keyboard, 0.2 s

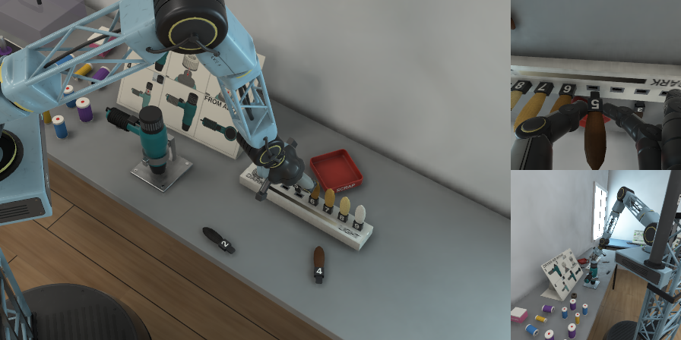R 116 1370 1137, 34 88 32, -78 8 62, 19, tips 0 -23 175, 30 109 170, 0 19 177, -30 105 172. Base. Camera 1456, 1 76 65, 100 -1 0

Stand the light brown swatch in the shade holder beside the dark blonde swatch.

> d1 f3 s3 i2 x15 index 0 -1 1 ring 0 -2 1
